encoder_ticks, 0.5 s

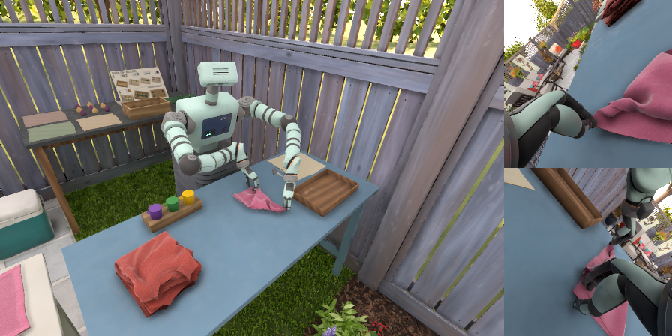R joints 87 37 -82 122 72 -111 137, 455 -8 15, 0 0 -100, 100 8 0, 25, tips 12 20 104, 18 58 105, 3 58 105. L joints 99 34 -89 63 103 -41 17, 682 2 32, 2 -2 -100, -70 71 -3, 0, tips 9 -45 100, 15 -40 103, 2 -46 106. Torso joints 142. Base. Camera 1219 -703 775, -63 57 -53, 65 76 4
3040,2469,1116,3436,2871,786,3606,25,12,20,104,18,58,105,3,58,105,3176,2430,1032,2762,3217,1584,2240,0,9,-45,100,15,-40,103,2,-46,106,142,0,0,2048

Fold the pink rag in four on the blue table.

3041,2459,1111,3429,2883,765,3640,22,12,23,104,18,56,105,4,56,106,3176,2430,1032,2761,3217,1584,2238,0,15,-56,94,16,-31,99,4,-37,101,142,0,0,2048
